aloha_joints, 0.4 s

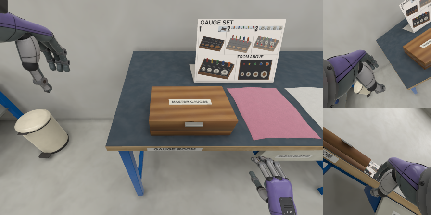R joints 23 69 -70 109 -93 -83 142, 368 -305 806, 89 0 -45, 45 0 89, 40, tips 15 19 125, 21 74 125, 4 74 125, -13 75 122. L joints 134 71 -80 128 78 -87 57, 457 239 1103, 0 1 -100, -100 0 0, 61, tips 15 -9 125, 21 -84 125, 4 -85 125, -12 -85 122. Torso joints 407. Base. Head 0 46. Camera 175 0 1289, 70 0 -72, 0 -100 0
[2.338, 1.234, -1.401, 2.231, 1.365, -1.511, 0.994, 0.63, 0.015, -0.009, 0.125, 0.021, -0.084, 0.125, 0.004, -0.085, 0.125, -0.012, -0.085, 0.122, 0.410, 1.207, -1.222, 1.894, -1.627, -1.443, 2.479, 0.42, 0.015, 0.019, 0.125, 0.021, 0.074, 0.125, 0.004, 0.074, 0.125, -0.013, 0.075, 0.122, 0.407, 0.000, 0.000, 0.000, 0.001, 0.799]

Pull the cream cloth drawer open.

[2.338, 1.234, -1.401, 2.231, 1.365, -1.511, 0.994, 0.63, 0.015, -0.009, 0.125, 0.021, -0.084, 0.125, 0.004, -0.085, 0.125, -0.012, -0.085, 0.122, 0.402, 1.227, -1.222, 1.884, -1.613, -1.432, 2.507, 0.42, 0.015, 0.019, 0.125, 0.021, 0.074, 0.125, 0.004, 0.074, 0.125, -0.013, 0.075, 0.122, 0.407, 0.000, 0.000, 0.000, 0.001, 0.797]
